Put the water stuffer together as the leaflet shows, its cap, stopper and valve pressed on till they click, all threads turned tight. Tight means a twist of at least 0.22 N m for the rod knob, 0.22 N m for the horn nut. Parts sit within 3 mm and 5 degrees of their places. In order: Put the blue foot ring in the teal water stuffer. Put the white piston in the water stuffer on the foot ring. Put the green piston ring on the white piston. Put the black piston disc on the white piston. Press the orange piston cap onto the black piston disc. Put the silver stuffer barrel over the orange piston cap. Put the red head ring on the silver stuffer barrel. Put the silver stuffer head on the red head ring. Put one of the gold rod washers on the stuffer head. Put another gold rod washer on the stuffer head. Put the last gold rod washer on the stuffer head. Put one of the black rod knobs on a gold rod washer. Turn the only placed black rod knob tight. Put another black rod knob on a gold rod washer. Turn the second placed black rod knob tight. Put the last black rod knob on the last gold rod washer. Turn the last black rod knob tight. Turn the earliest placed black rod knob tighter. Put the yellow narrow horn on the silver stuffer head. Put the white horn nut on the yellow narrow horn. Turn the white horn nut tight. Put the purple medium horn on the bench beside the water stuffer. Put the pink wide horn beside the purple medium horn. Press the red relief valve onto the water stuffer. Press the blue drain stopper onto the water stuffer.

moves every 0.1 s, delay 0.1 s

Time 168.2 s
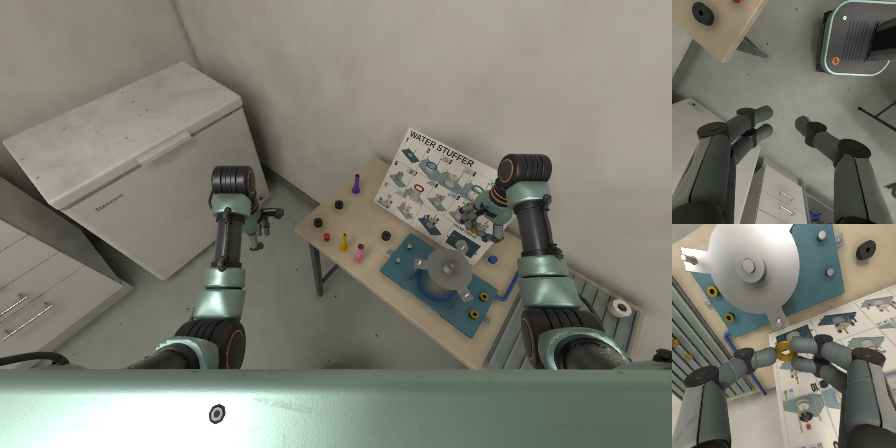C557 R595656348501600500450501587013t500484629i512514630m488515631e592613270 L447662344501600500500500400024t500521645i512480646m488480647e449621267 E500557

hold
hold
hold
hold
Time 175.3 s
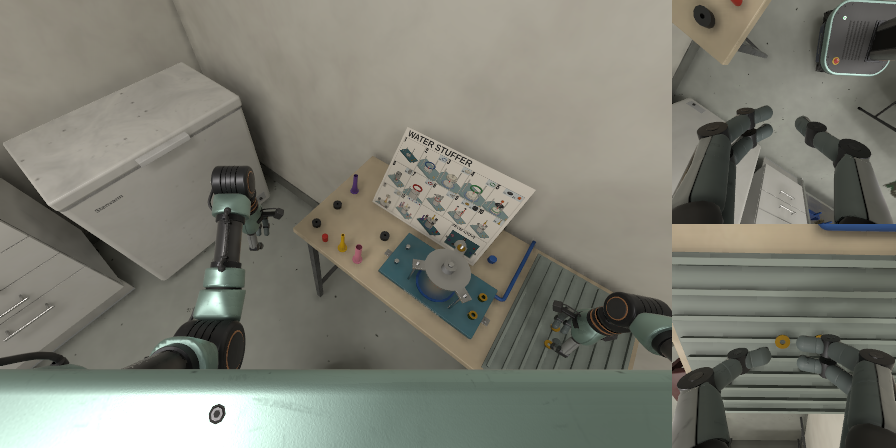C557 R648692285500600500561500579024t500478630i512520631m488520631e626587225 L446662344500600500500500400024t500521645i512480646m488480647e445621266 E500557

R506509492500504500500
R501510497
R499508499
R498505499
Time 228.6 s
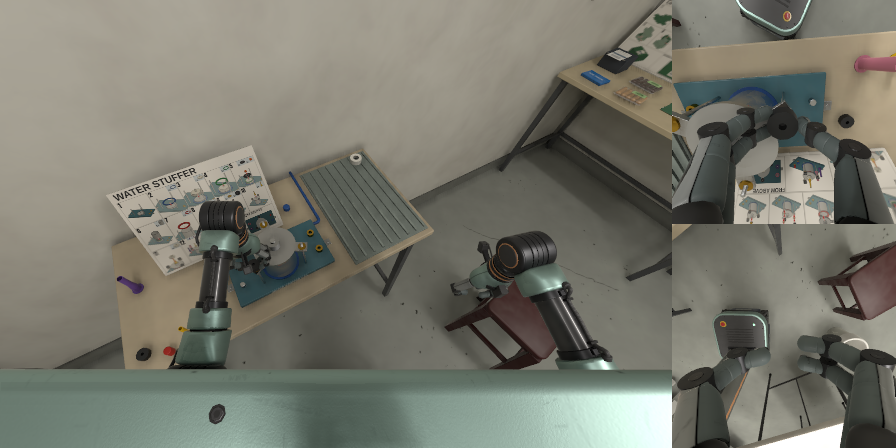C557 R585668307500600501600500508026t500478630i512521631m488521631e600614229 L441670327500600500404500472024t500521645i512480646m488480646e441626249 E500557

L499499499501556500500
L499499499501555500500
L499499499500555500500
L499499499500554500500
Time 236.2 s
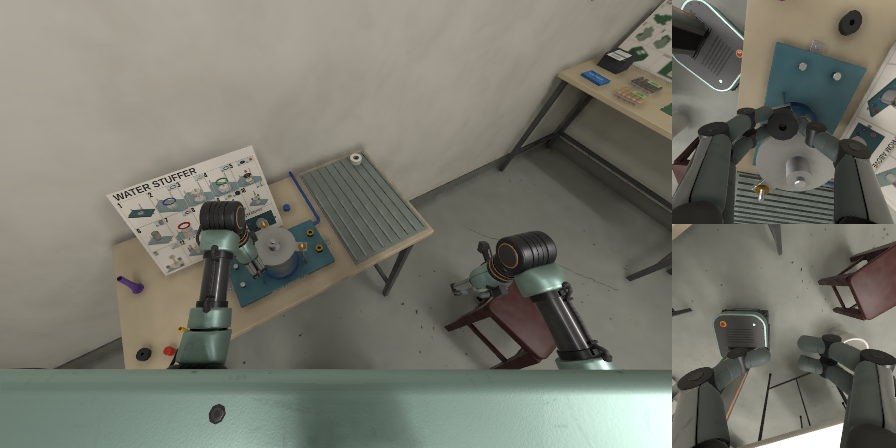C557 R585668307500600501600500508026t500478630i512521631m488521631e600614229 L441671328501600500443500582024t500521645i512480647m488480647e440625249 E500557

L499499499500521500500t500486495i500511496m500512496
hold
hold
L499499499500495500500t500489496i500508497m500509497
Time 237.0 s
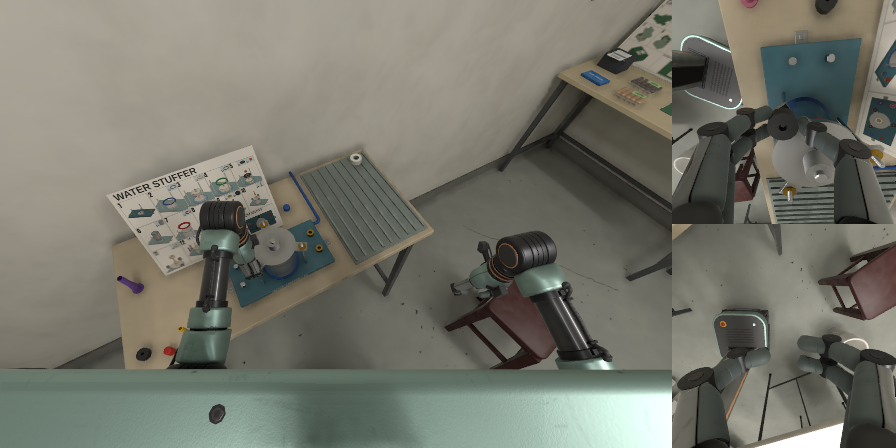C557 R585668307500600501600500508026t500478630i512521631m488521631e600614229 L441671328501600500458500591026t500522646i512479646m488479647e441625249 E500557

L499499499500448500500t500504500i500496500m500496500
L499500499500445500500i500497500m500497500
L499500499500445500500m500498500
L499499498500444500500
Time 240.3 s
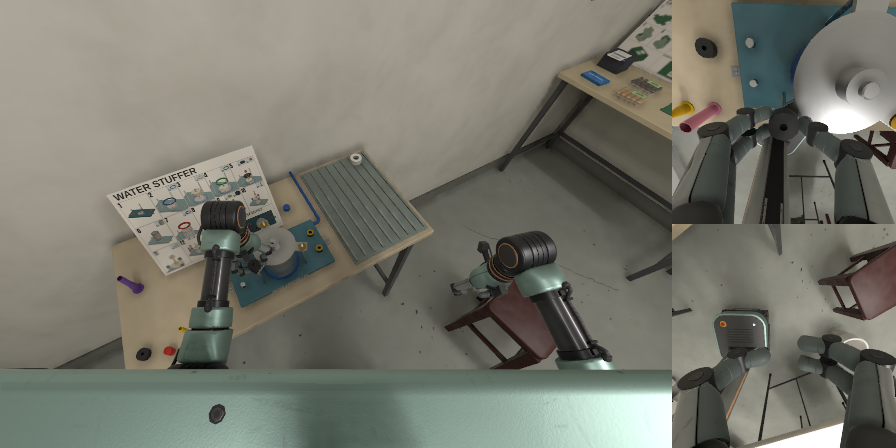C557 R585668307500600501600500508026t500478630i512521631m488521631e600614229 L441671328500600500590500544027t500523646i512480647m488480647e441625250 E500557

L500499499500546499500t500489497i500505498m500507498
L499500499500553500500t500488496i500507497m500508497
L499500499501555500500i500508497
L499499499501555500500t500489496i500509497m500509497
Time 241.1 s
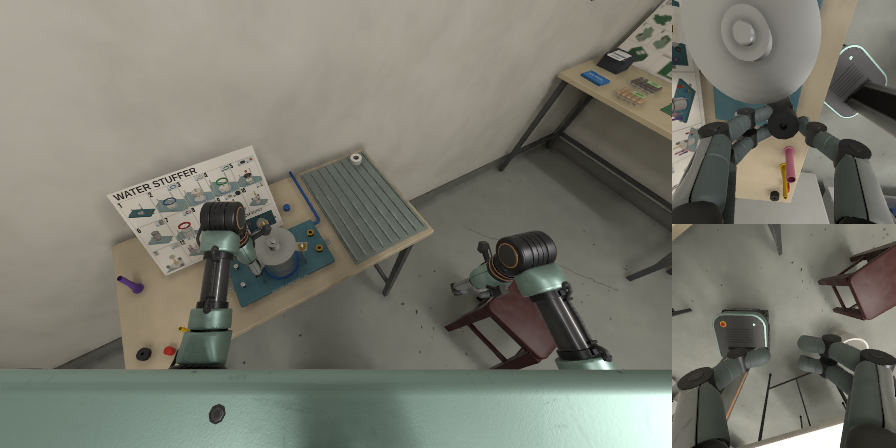C557 R585668307500600501600500508026t500478630i512521631m488521631e600614229 L441671327500600500540500408024t500522646i512480647m488481647e441626249 E500557

L499499498501554500500
L499499498500555500500
L499499499500556500500
L499499499500556500500t500488496i500510497m500510497
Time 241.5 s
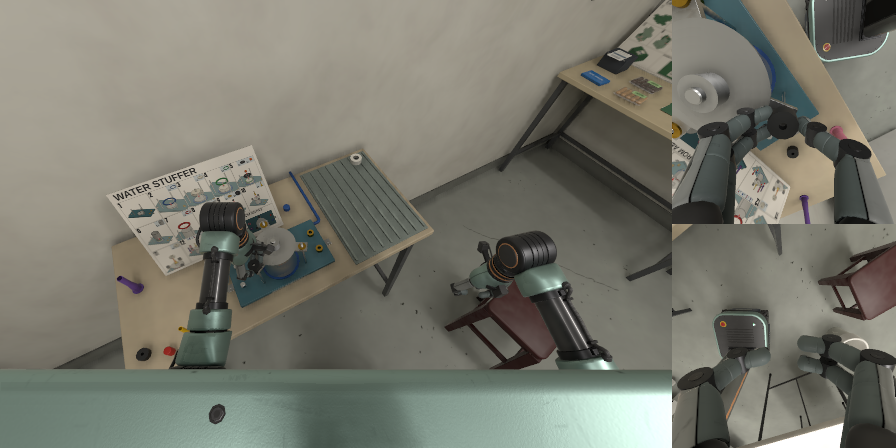C557 R585668307500600501600500508026t500478630i512521631m488521631e600614229 L441671327500600500470500405024t500521645i512480647m488481647e441626248 E500557

L499499499500556500500t500489497i500509498m500509498
L499499499500557500500i500509497
L499499499500555500500m500509497
L499500499501556500500
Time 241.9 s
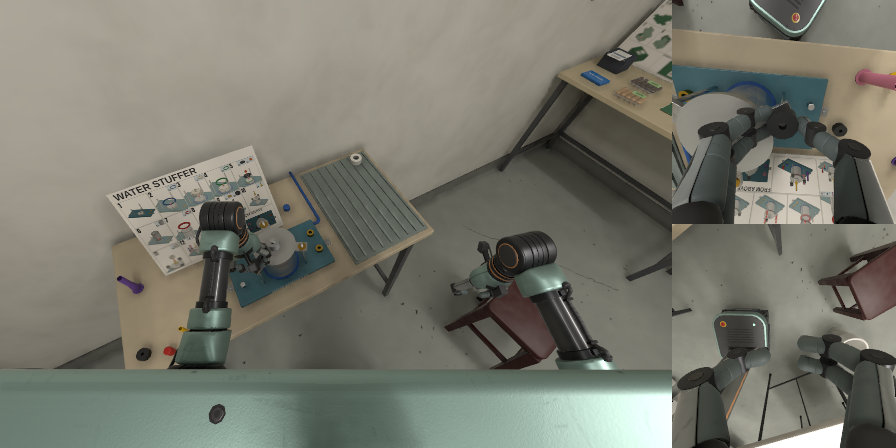C557 R585668307500600501600500508026t500478630i512521631m488521631e600614229 L441671328500600500409500458024t500521646i512479647m488480647e441626249 E500557

L499500498501556500500t500488496i500511497m500511497
L499499498500555500500t500490496i500509497m500509497
L499499499500555500500t500488496i500510497m500511497
L499499499500556500500t500487495i500511496m500512496
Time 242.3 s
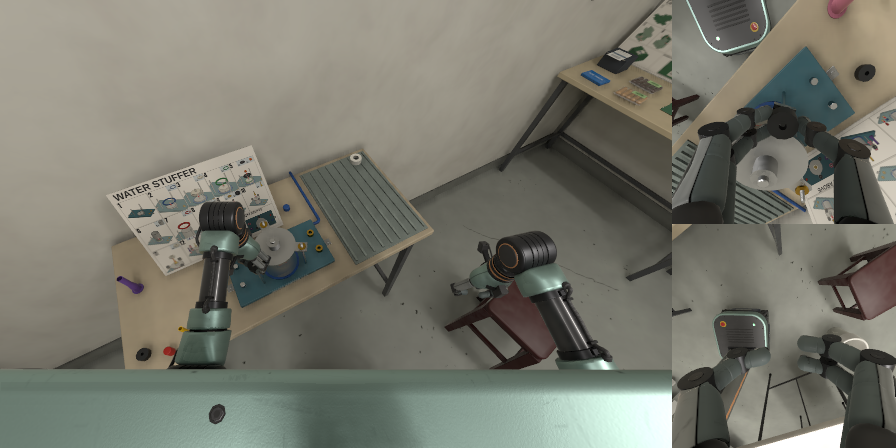C557 R585668307500600500600500508026t500478630i512521631m488521631e600614229 L441671328501600500408501538024t500521646i512480647m488480647e441625249 E500557

L499499498500555500500t500486495i500513496m500513496
L499499498501544500500
L498499499501532500500i500512496
L498499499500517500500m500512496
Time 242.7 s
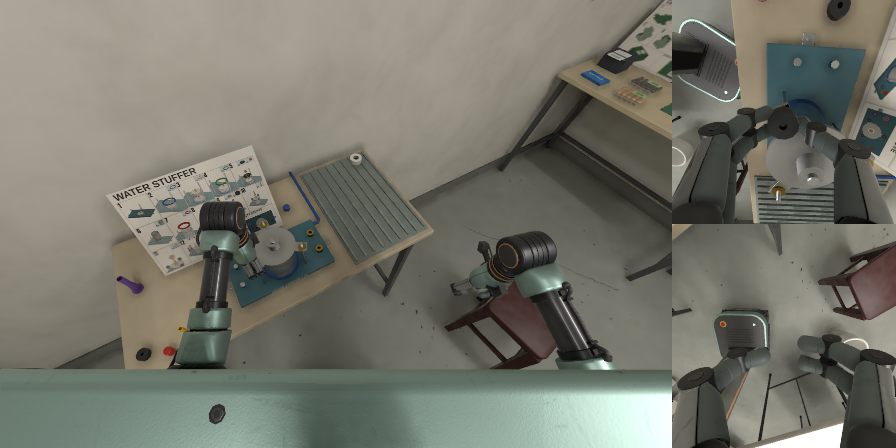C557 R585668307499600501600500508026t500478630i512521631m488521631e600614229 L441671328501600500456500590023t500521646i512480647m488481647e441625249 E500557

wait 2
Lt500489496i500509497m500509497
L498498499t500496499i500503499m500503499
Lt500501500i500499500m500499500
L498495499t500502500i500498500m500498500
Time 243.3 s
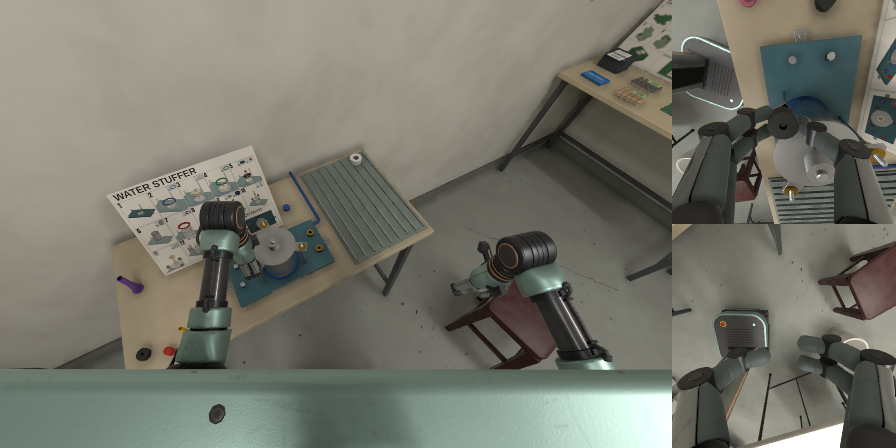C557 R585668307500600501600500508026t500478630i512521631m488521631e600614229 L441671328501600500465501594025t500522646i512480647m488480647e441625249 E500557

L496482499500496501500t500503500i500497500m500497500
L494471499500491501500t500504500i500496500m500496500
L489477499500480500500t500506500i500494500m500493499
L484490499500469500500m500494500
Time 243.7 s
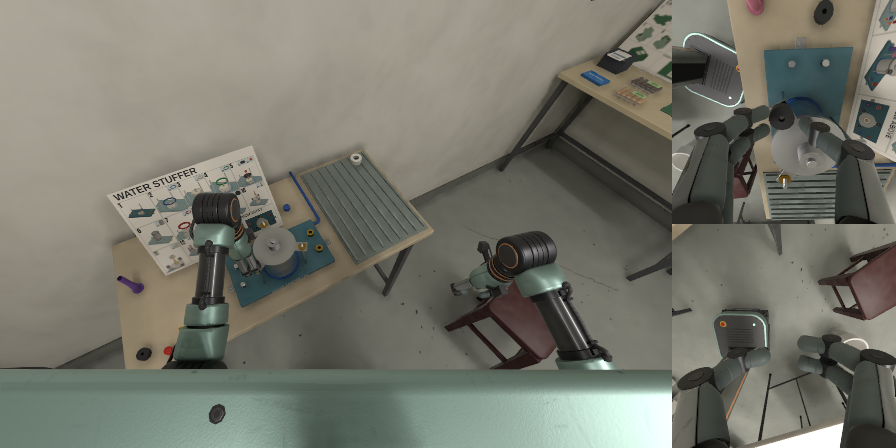C557 R585668307500600501600500508026t500478630i512521631m488521631e600614229 L439663328500600500456500590033t500526646i512476647m488476647e440625251 E500557

L481497499500463500500m500497500
L480500499500463500500m500499500
L480502498500463500500
L481503498500463500500
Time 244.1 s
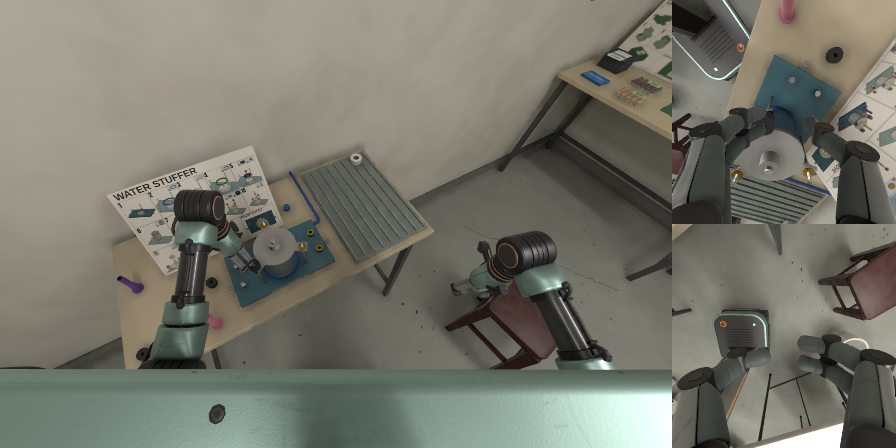C557 R585668307500600501600500508026t500478630i512521631m488521631e600614229 L431662328500600500416500555041t500530646i512472647m488472647e431625251 E500557

L481504499500463500500
L481505499501463500500
L481507499501463500500
L481509498500463500500
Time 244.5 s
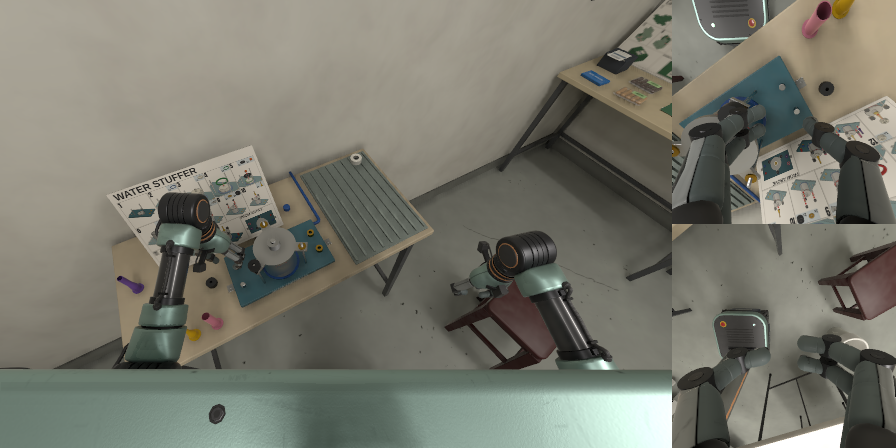C557 R585668307500600501600500508026t500478630i512521631m488521631e600614229 L422665328500600500400500495041t500530646i512472647m488471647e420623249 E500557

L481512498500463500500
L481514499500463500500
L481516499500463500500
L481517499501463500500
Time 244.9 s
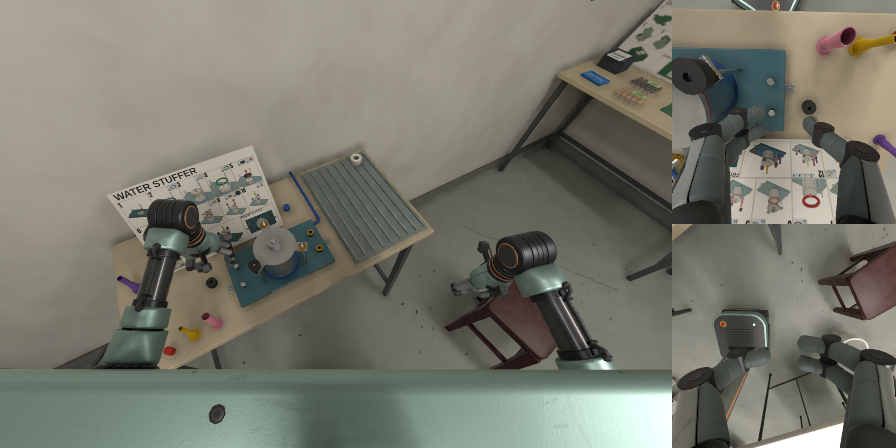C557 R585667307500600501600500508026t500478630i512521631m488521631e600614229 L415670327500600500414499449041t500530646i512472647m488471647e414622249 E500557

L480519499501462500500
L481520499501464500500
L481522498500464500500
L482522498500464500500
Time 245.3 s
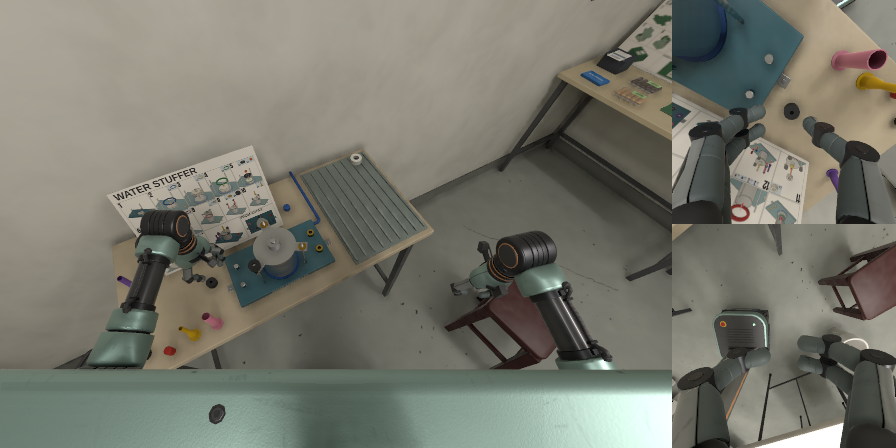C557 R585667307500600501600500508026t500478630i512521631m488521631e600614229 L406679327500600500455500411041t500530646i512472647m488471647e409620248 E500557

L481522499501464500500
L482523499501465500500
L487522499500473500500
L492519499500484501500
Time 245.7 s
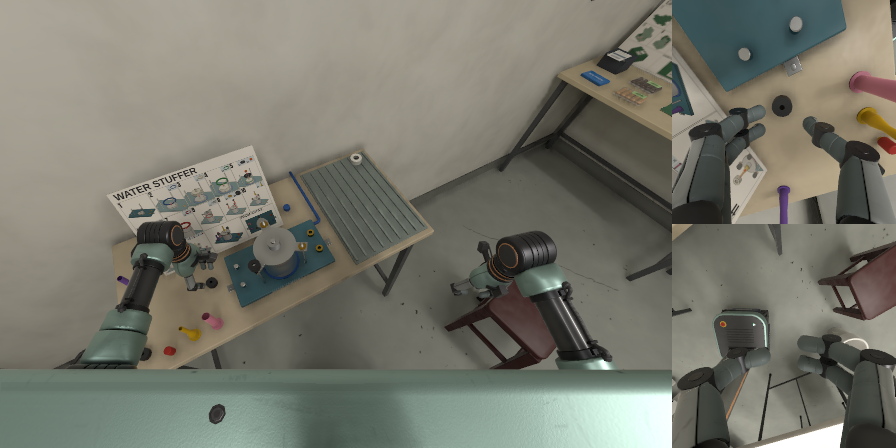C557 R585667308500600501600500508026t500478630i512521631m488521631e600614229 L398691327500600500509500400041t500530646i512472647m488471647e407619249 E500557

L497514499
L500508499501498500500
hold
hold
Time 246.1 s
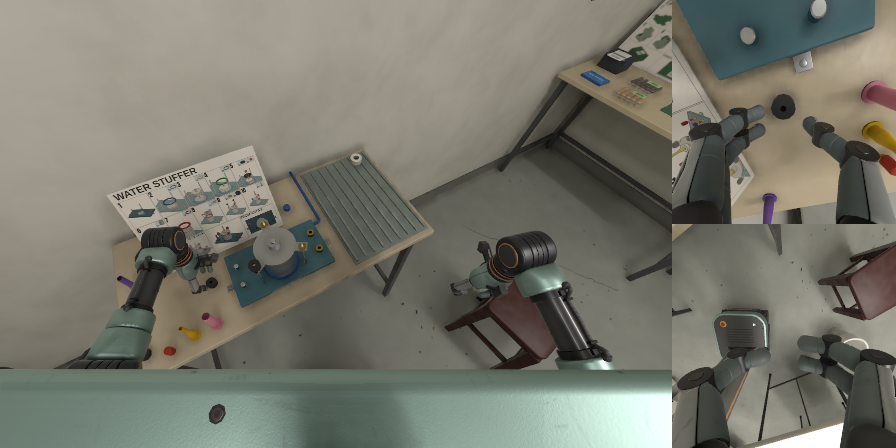C557 R585667307500600501600500508026t500478630i512521631m488521631e600614229 L397695327500600500516500401041t500530646i512472647m488471647e408619250 E500557

hold
L501509500
L503519502
L503520502
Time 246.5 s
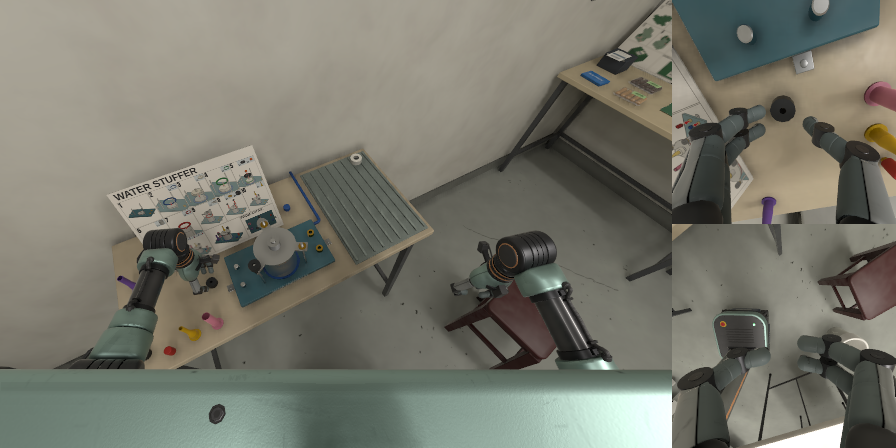C557 R585667308500600501600500508026t500478630i512521631m488521631e600614229 L398698327500600500516500401041t500530646i512472647m488471647e409619251 E500557

L502516501
L500511499500500500500
L499505499
hold
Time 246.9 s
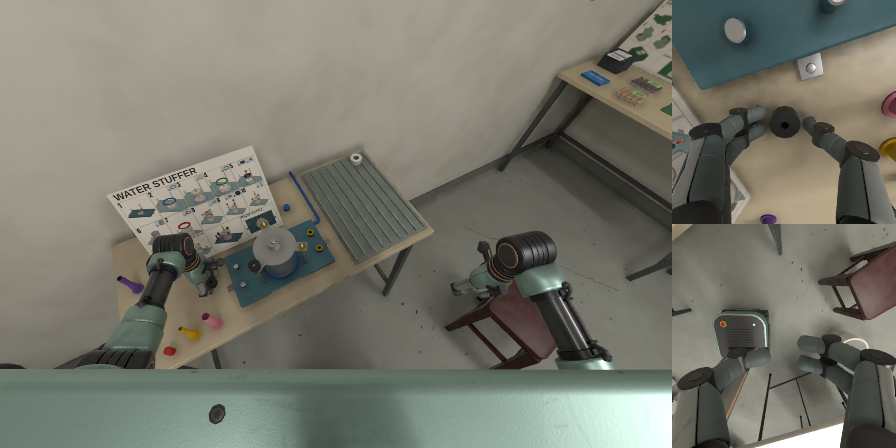C557 R585668307500600501600500508026t500478630i512521631m488521631e600614229 L398705328500600500516500401041t500530646i512472647m488471647e412620254 E500557

L500500499
hold
hold
Lt500495500i500505500m500505500
Lt500494500m500506500
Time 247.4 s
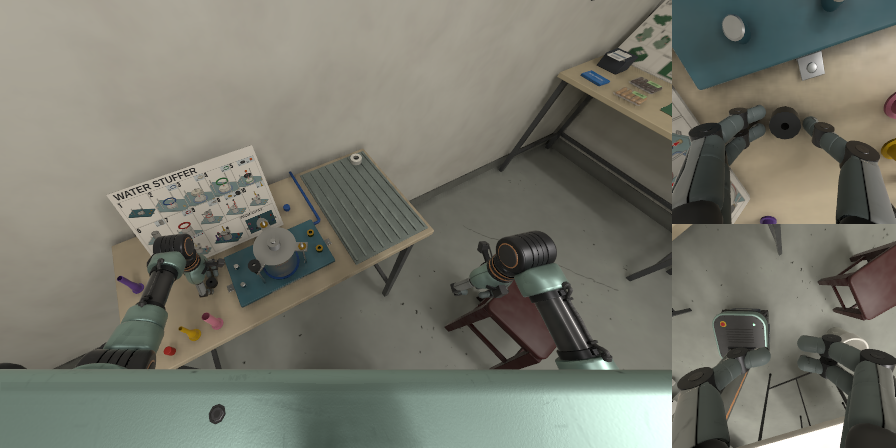C557 R585667307500600501600500508026t500478630i512521631m488521631e600614229 L398705328500600500515500401041t500530646i512472647m488471647e412620254 E500557

Lt500494500i500505500m500506500
Lt500494500i500505500m500506500
Lt500494500i500505500m500506500
Lt500499500i500502500m500506500
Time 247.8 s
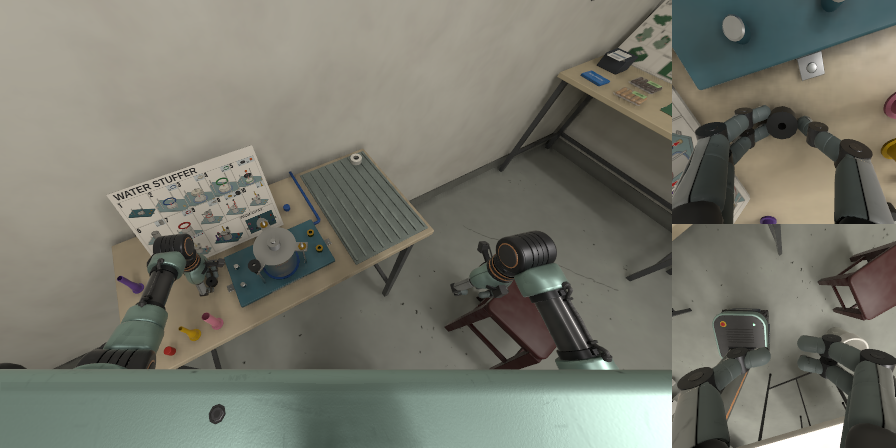C557 R585667307500600501600500508026t500478630i512521631m488521631e600614229 L398705328500600500515500401027t500523646i512478647m488478647e412620254 E500557

Lt500495498i500503499m500503499
Lt500489496i500508497m500507497
Lt500482493i500512496m500511495
L500499499i500512496m500512495
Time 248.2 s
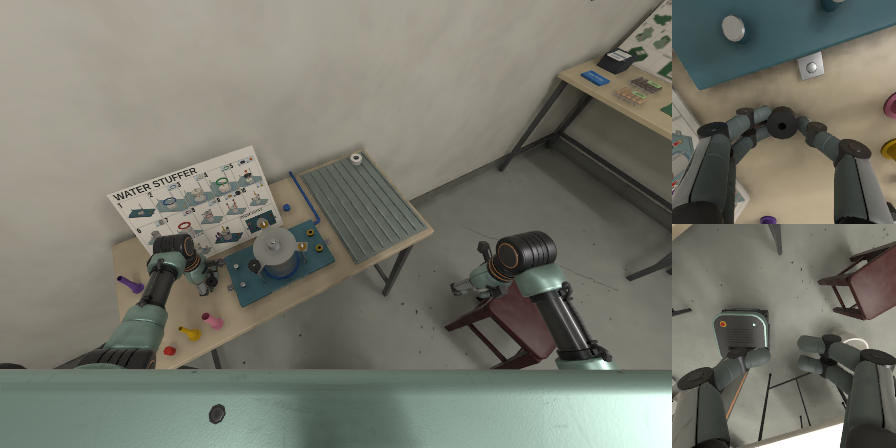C557 R585667307500600501600500508026t500478630i512521631m488521631e600614229 L398705328500600500515500401024t500521646i512479647m488480647e412620254 E500557

Lt500483494i500513496m500512496
hold
L500496499t500486495i500511497m500510497
L501482500500499500500t500488496i500510497m500508497
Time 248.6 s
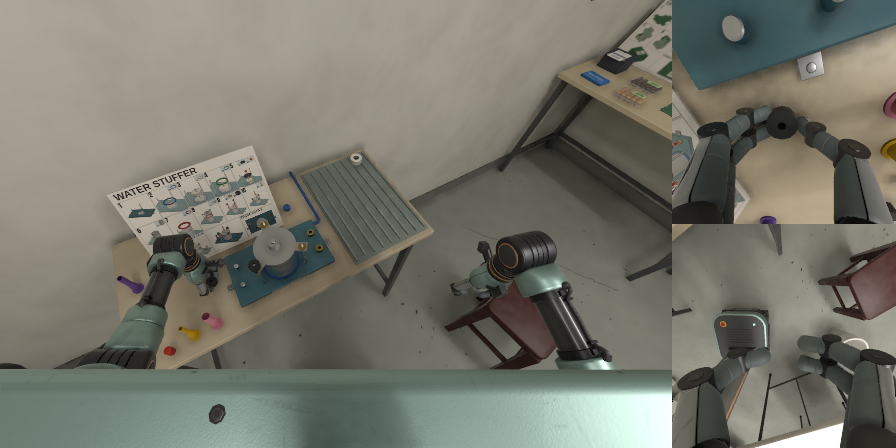C557 R585667307500600501600500508026t500478630i512521631m488521631e600614229 L398705328500600500515500401024t500521645i512479647m488480646e412620254 E500557

L503467501500497500500
L510457506500489500500
L519455511500480499500t500487495i500511496m500510497
L528460517500472500500t500485495i500512496m500511497
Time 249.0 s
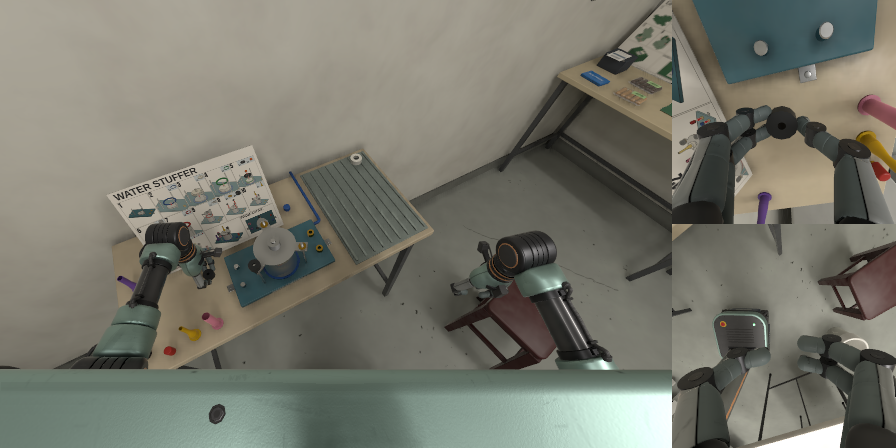C557 R585667308500600501600500508026t500478630i512521631m488521631e600614229 L401691330500600500527500404024t500521645i512479647m488480646e410619251 E500557

L533469521500467500500t500483493i500514495m500513496
L535474523500464500500t500484494
L536476522500463500500
L535477521500464500500m500512496
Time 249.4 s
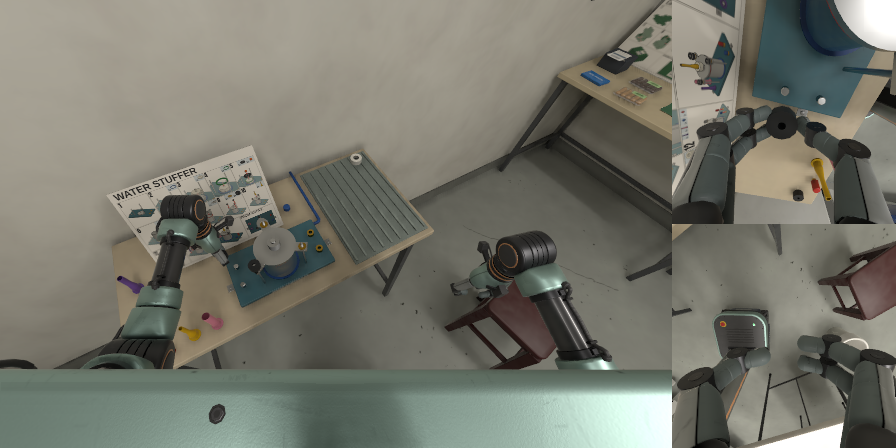C557 R585668307500600500600500508026t500478630i512521631m488521631e600614229 L417676340499600500575501434024t500521645i512479646m488480646e421621260 E500557

L534477522500463500500
L534477522500463500500
L535477522500464500500
L531480519500468500500
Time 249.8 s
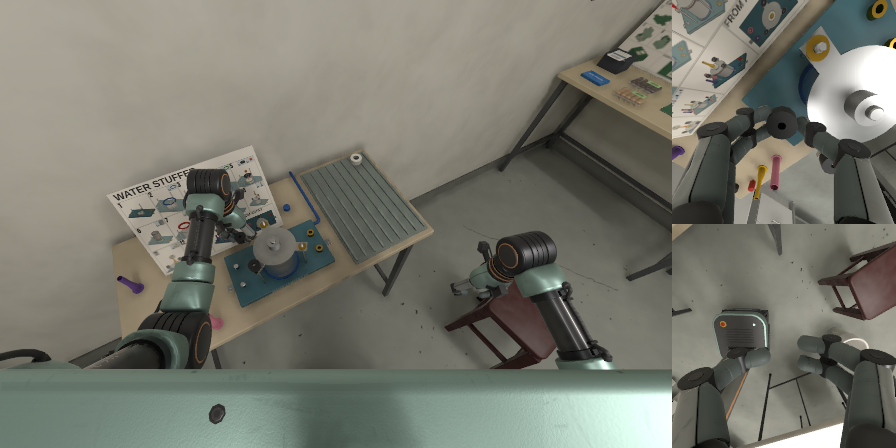C557 R585667307500600501600500508026t500478630i512521631m488521631e600614229 L431668349499600500597501476024t500521645i512479646m488480646e431619269 E500557

L528481517501471500500
L522485513501476500500t500486495i500512496m500510497
L516490510501481500500t500489496i500510497m500508498
L509500505500489499500
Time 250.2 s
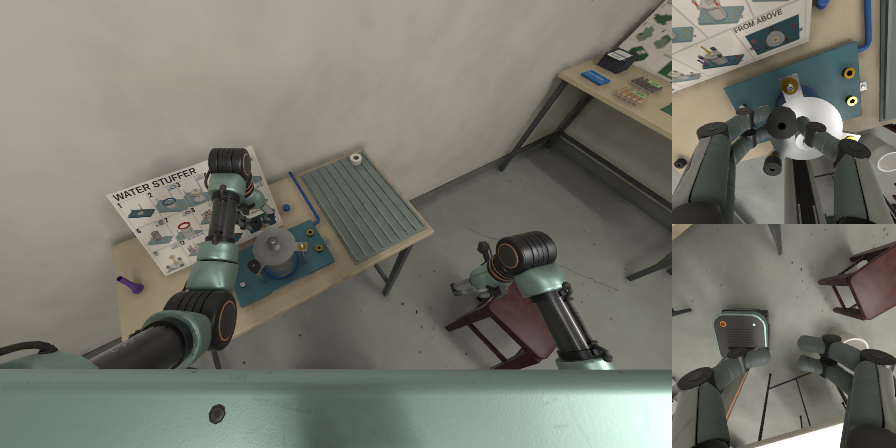C557 R585668307500600501600500508026t500478630i512521631m488521631e600614229 L442661356499600500599501516024t500521645i512479646m488480646e441616277 E500557

L504507502500495499500
L500509500
L499506499
L499503499
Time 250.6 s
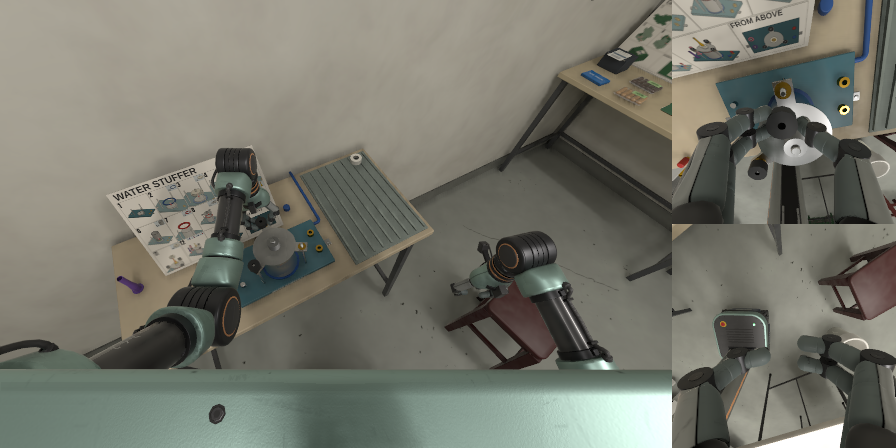C557 R585668307500600501600500508026t500478630i512521631m488521631e600614229 L444663358500600500597500524024t500521645i512479646m488480647e443615279 E500557

L499501499
L499500499
L499500499
hold
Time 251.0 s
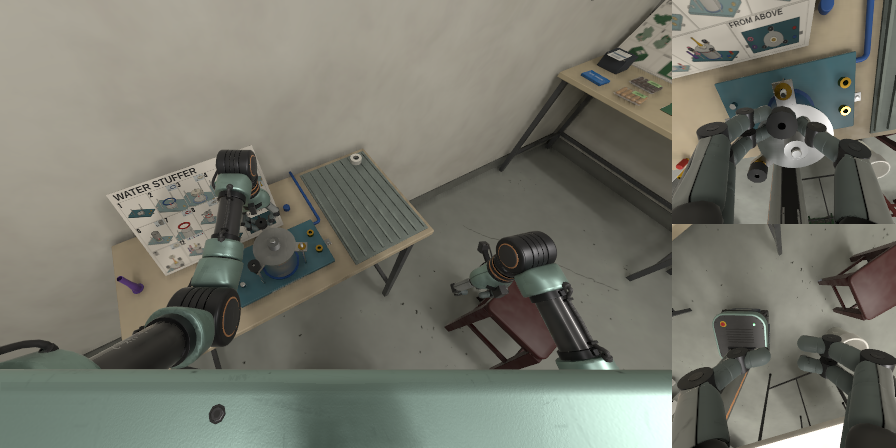C557 R585668307500600501600500508026t500478630i512521631m488521631e600614229 L444664358500600500597500524024t500521645i512479646m488480647e443615278 E500557

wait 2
L499499500
L498500502
L498500504
L498500504
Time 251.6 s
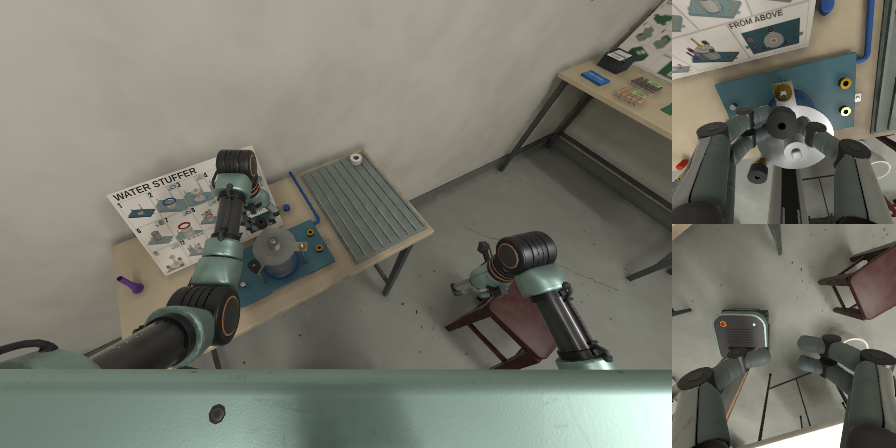C557 R585668307500600501600500508026t500478630i512521631m488521631e600614229 L443664358500600500597500524024t500521645i512479646m488480647e443614279 E500557

L498500504
L498501504
L498501505
L498500505
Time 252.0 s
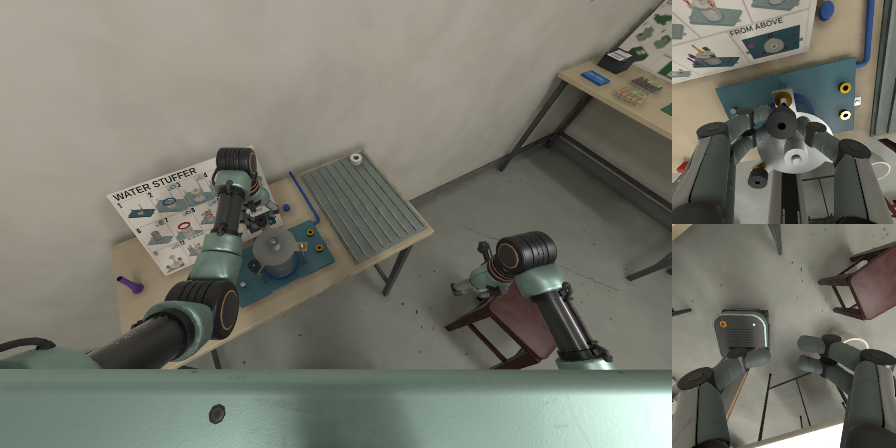C557 R585668307500600501600500508026t500478630i512521631m488521631e600614229 L443665361500600500597500524024t500521645i512479646m488480647e442613281 E500557

L499500504
L499502503
L499503503
L499503501
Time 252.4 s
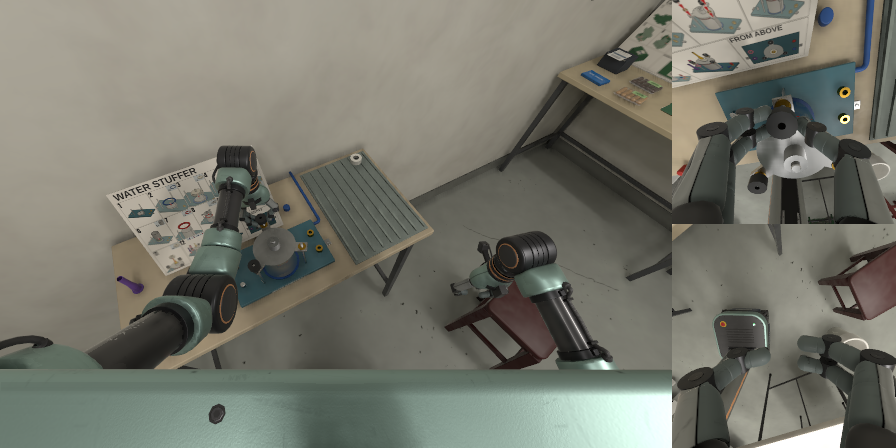C557 R585668307500600501600500508026t500478630i512521631m488521631e600614229 L442666363500600500597500524024t500521645i512479646m488480647e442612283 E500557

L499504499
L499505499
L499505499
L500504499
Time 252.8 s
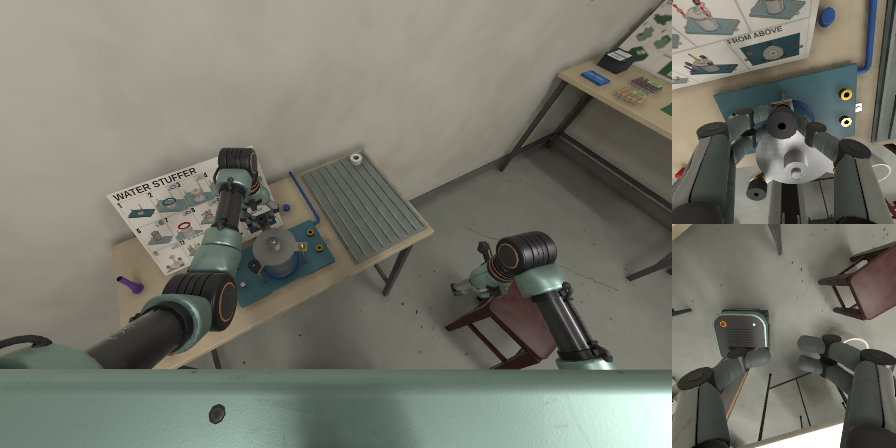C557 R585668307500600501600500508026t500478630i512521631m488521631e600614229 L442668364500600500597500524024t500521645i512479646m488480647e441611284 E500557

L500504499
L499504499
L499502499
Lt500487496i500511497m500510497
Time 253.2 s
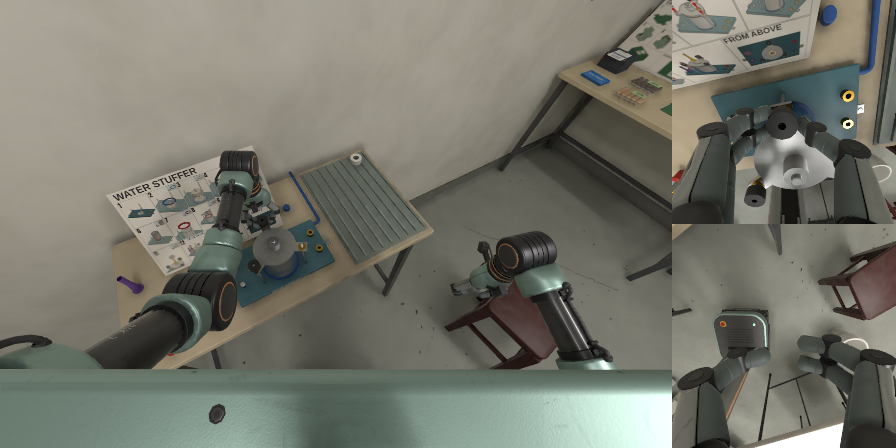C557 R585668307500600501600500508026t500478630i512521631m488521631e600614229 L442670364500600500597500524024t500521645i512479646m488480647e441611284 E500557

L499502499t500485495i500512496m500511496
Lt500484494i500513496m500512496
Lt500483494
L499501499500503500500t500484494
L499501498500513500500i500512496
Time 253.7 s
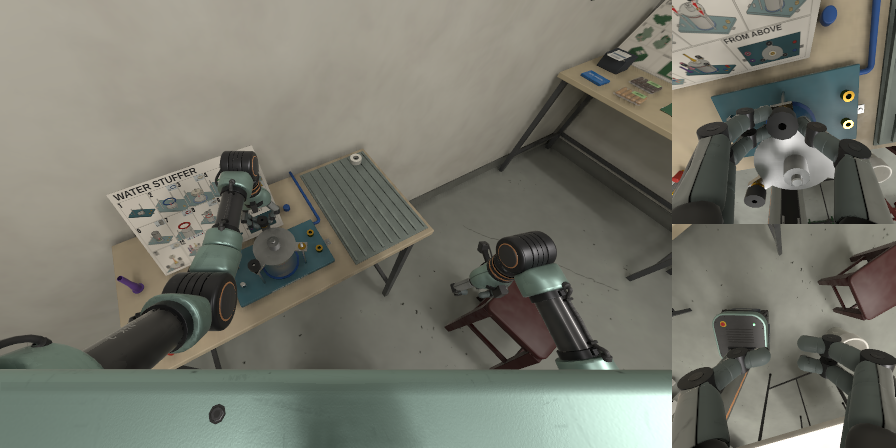C557 R585668307500600501600500508026t500478630i512521631m488521631e600614229 L442670364500600500597500523024t500521645i512479646m488481646e441611284 E500557

L499501498500526500500
L498501498500540500500t500485495m500510497
L498501498499551500500
L498501498499556500500
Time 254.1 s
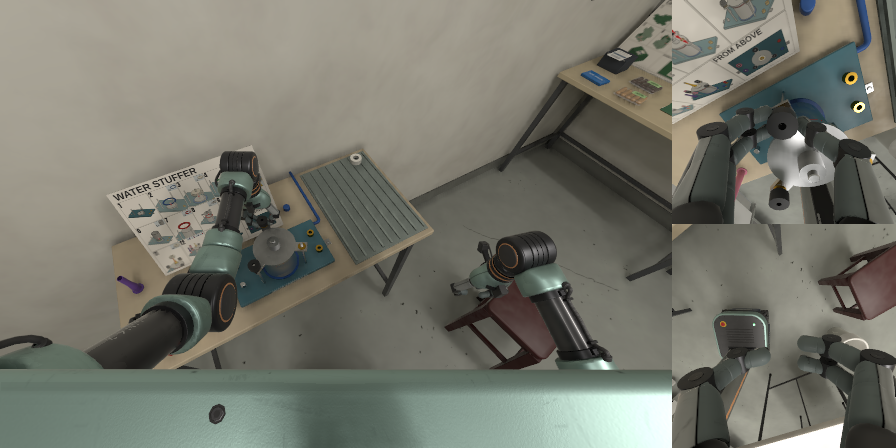C557 R585668307499600501600500508026t500478630i512521631m488521631e600614229 L442670364500600501599500488024t500521645i512479646m488481646e441611284 E500557

L497502498500556500500
L497502498500557500500
L497501499500556500500
L497501499499557500500
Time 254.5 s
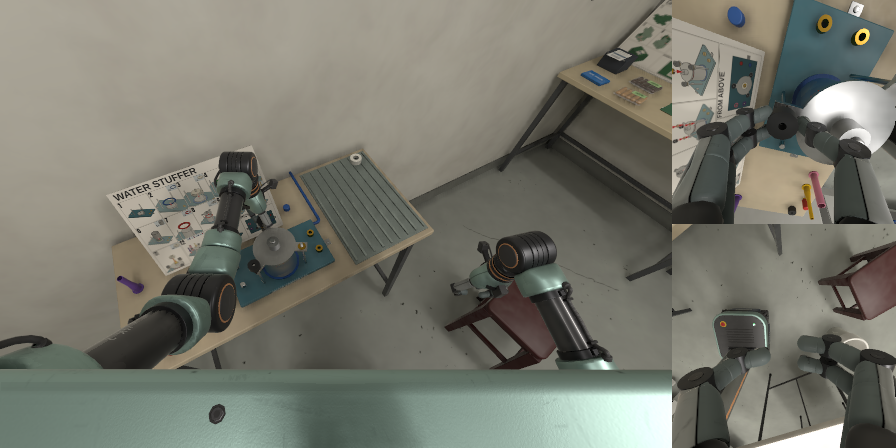C557 R585668307499600501600500508026t500478630i512521631m488521631e600614229 L442670364500600500559501419024t500521645i512479646m488481646e441612284 E500557

L497501500500556500500
L497502500500556500500
L497501500500557501500
L497501500500556501500
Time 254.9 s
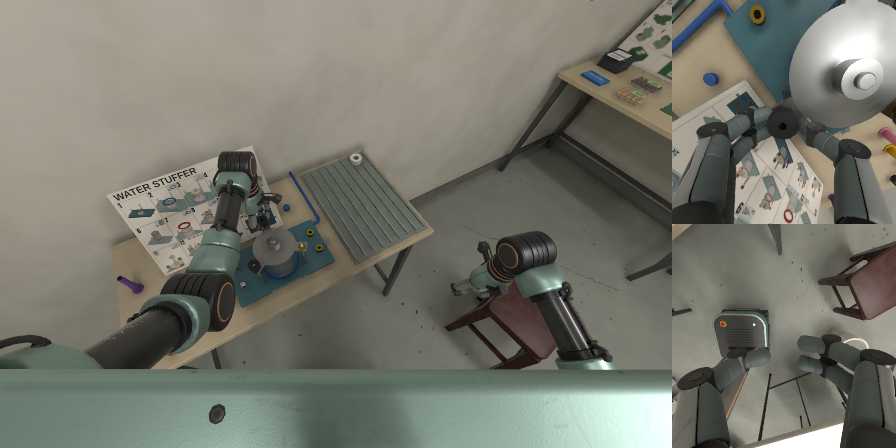C557 R585668307500600501600500508026t500478630i512521631m488521631e600614229 L441670364500600500469500405024t500521645i512479646m488481646e441611284 E500557

L498501501500556500500
L498501501499555500500
L498501501500557501500
L498501501500556501500
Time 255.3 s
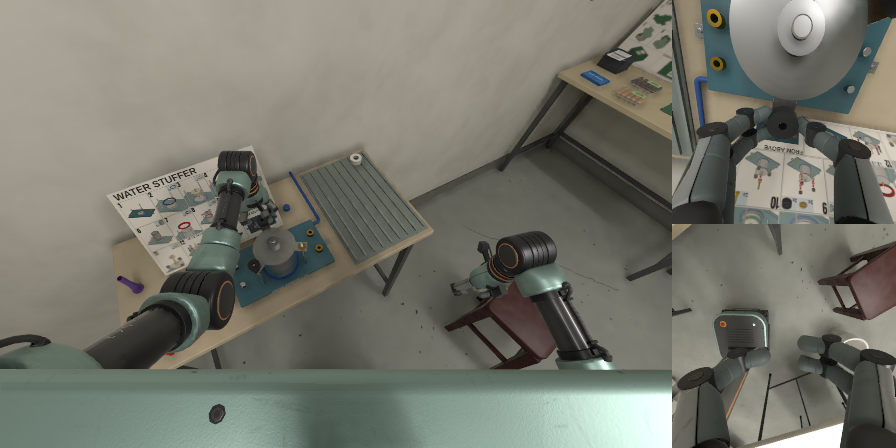C557 R585668308500600501600500508026t500478630i512521631m488521631e600614229 L441670365500600500409500459024t500521645i512479646m488481646e441611285 E500557

L499501500500556500500
L499501500500557500500
L499501500500556500500
L500501500500556501500
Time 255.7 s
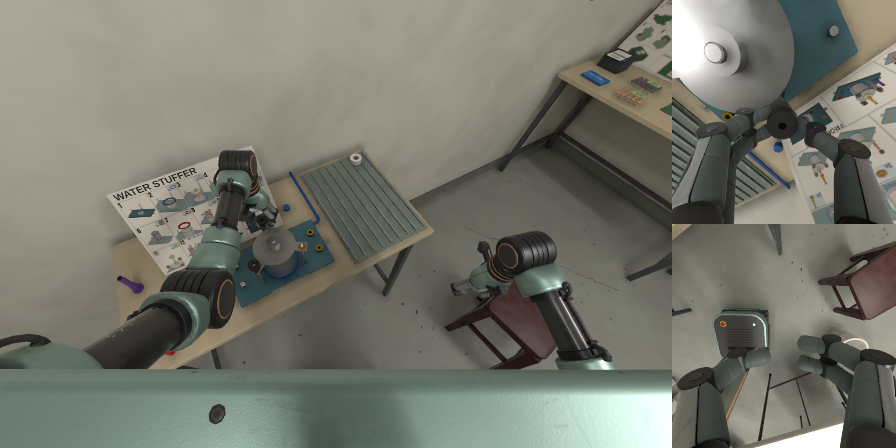C557 R585668307500600501600500508026t500478630i512521631m488521631e600614229 L441670365500600500408500539023t500520645i512479646m488481646e441611285 E500557

L500501500500556501500
L500501500500552500500
L500501499500543500500
L499501499500526500500
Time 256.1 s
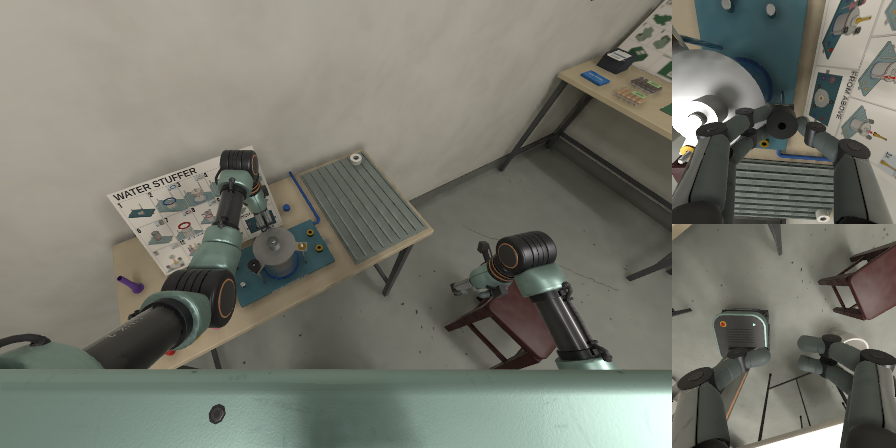C557 R585668308499600501600500508026t500478630i512521631m488521631e600614229 L442670365500600500462500592023t500520645i512479646m488481646e441610285 E500557

hold
hold
L498501499500496500500t500488496i500511497m500509498
L498500499500489500500t500494498i500505499m500504499
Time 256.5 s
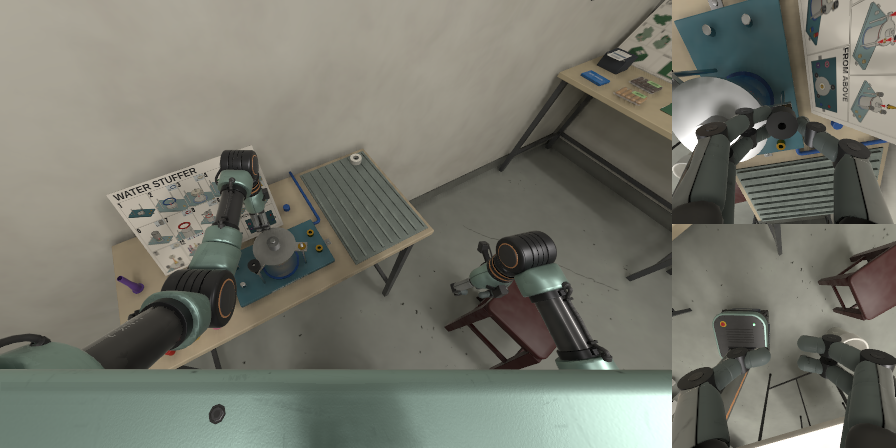C557 R585668307500600501600500508026t500478630i512521631m488521631e600614229 L442670365500600500475500597023t500520645i512479646m488481646e441610285 E500557

L498500499500476500500t500501500i500499500m500500499
L498500499500463500500t500502500i500498500m500499500
L498499498501453500500t500503500i500497500m500498500
L498499497501447500500t500503500i500497500m500497500
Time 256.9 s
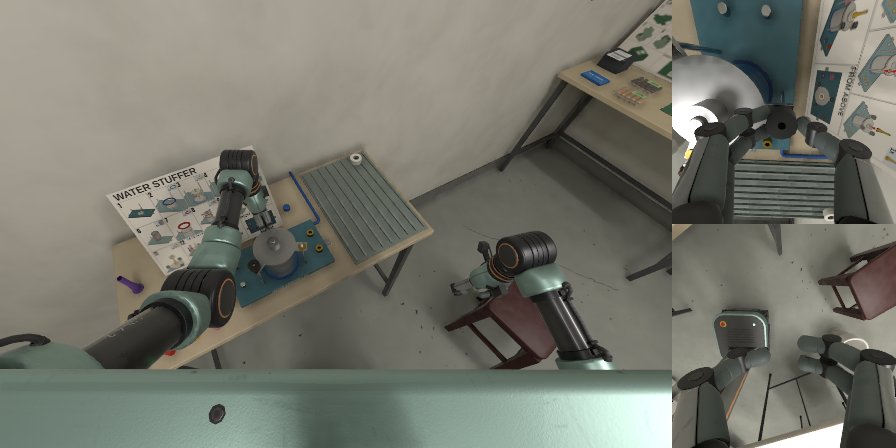C557 R585668307500600501600500508026t500478630i512521631m488521631e600614229 L442670365500600500445500583027t500522646i512477646m488479646e441610285 E500557

L498498497500445500500t500503500m500497500
L498498498500444500500t500502500i500500499
L499498499500445500500t500502500i500501500
L500499498500445500500i500500501m500499500
